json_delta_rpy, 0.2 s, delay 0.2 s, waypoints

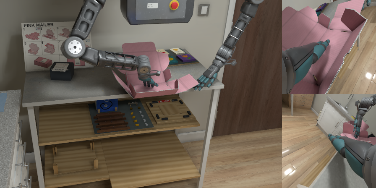R -7 -360 896, -1 -1 -100, -34 94 -1, 30, tips 55 104 74, 27 143 97, 5 153 102, -18 144 98. L -38 31 907, -14 7 -99, -87 46 15, 29, tips 56 -104 74, 27 -143 96, 4 -153 102, -18 -145 97. Base. Camera -1503 495 1732, 85 -25 -47, -26 -96 4

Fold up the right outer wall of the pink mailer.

{"right": {"position": {"x": 8.2, "y": 12.0, "z": 26.2}, "rotation": {"roll": 0.2, "pitch": 0.0, "yaw": 0.0}, "thumb": {"thumb_x": 0.8, "thumb_y": -0.1, "thumb_z": 0.0}, "index": {"index_x": 0.1, "index_y": -0.8, "index_z": 0.0}, "middle": {"middle_x": 0.3, "middle_y": 0.1, "middle_z": -0.3}, "ring": {"ring_x": -0.3, "ring_y": 0.3, "ring_z": -0.4}}, "left": {"position": {"x": -3.7, "y": 3.7, "z": -5.5}, "rotation": {"roll": 1.1, "pitch": 2.3, "yaw": -0.3}, "grip": 0.15, "thumb": {"thumb_x": 0.0, "thumb_y": -0.3, "thumb_z": 0.1}, "index": {"index_x": -0.1, "index_y": 0.6, "index_z": 0.3}, "middle": {"middle_x": 1.2, "middle_y": 13.2, "middle_z": 13.0}, "ring": {"ring_x": 0.0, "ring_y": 0.0, "ring_z": 0.1}}, "base": {"forward": 0.5, "left": 0.0, "turn_left": 0.0}}
